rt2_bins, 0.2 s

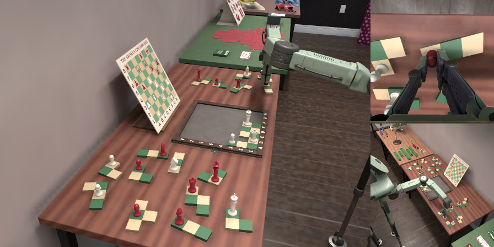R 619 -429 46, 0 0 -100, 5 100 0, 15. Base. Camera 682 1183 731, 19 -83 -53, -97 -23 1

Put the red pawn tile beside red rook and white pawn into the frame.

0 128 128 143 128 128 128 255 128 128 128
